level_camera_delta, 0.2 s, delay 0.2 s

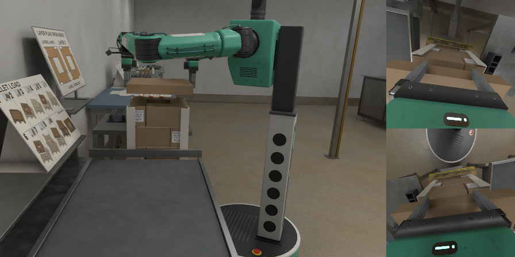R 2 189 1605, 1 100 1, 11 1 -99, 110. L -325 190 1570, -1 100 -1, -11 0 99, 110. Base. Camera 1267, 1 26 97, 100 -4 0

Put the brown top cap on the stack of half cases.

R495499498500500501499 L506500500501501499500
